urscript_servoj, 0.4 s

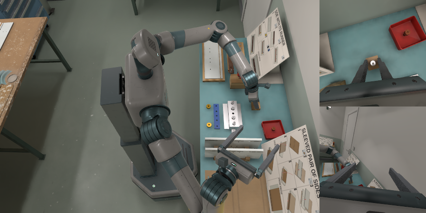R joints 34 49 42 134 -77 89 -2, 446 -365 1416, 73 67 -12, 68 -71 17, 128. L joints 75 26 -97 96 -122 68 62, 666 71 890, 31 -9 -95, -27 -96 0, 38. Torso joints 806. Base. Camera 172 -716 2300, -6 52 -85, 99 -8 -12
servoj([0.5880, 0.8503, 0.7340, 2.3335, -1.3463, 1.5560, -0.0268]) # right
rq_move(0) # right
servoj([1.3123, 0.4527, -1.6997, 1.6815, -2.1332, 1.1934, 1.0815]) # left
rq_move(180) # left
set_torso([0.806])
set_base([0.000, 0.000, 0.0000])

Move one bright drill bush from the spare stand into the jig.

servoj([1.3115, 0.4523, -1.7002, 1.6804, -2.1340, 1.1930, 1.0812]) # left
rq_move(255) # left
set_base([0.000, 0.000, -0.0001])
